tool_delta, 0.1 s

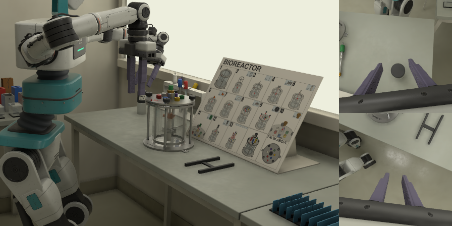R -98 327 1612, 0 100 0, 75 0 -66, 36. L -116 449 2407, -34 82 -46, -80 0 59, 74. Base. Camera 607, 1 24 97, 100 -4 0

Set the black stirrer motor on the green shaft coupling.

R500500500 L493502509 B500500500
